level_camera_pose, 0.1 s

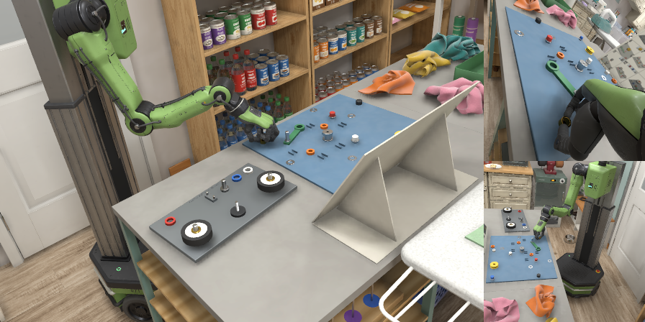R -20 753 1260, -1 100 0, 99 1 -12, 5, tips 18 32 106, 18 60 108, 6 45 63, -10 42 56. Base. Camera 760, -6 54 84, 99 12 0
R495688565499600500599501488005t500500500i500500500m500500500r500500500 B500500500

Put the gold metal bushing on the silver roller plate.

R495685565499600500599501488000t500503498i501494498
